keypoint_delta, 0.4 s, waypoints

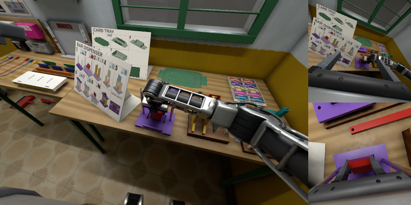R 17 476 361, 9 95 29, 95 0 -30, 55. L -278 82 238, 50 50 71, 87 -24 -44, 110. Base. Camera 528, 0 75 66, 100 0 0

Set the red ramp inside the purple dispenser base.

R500509498509499499490499505 L500500500
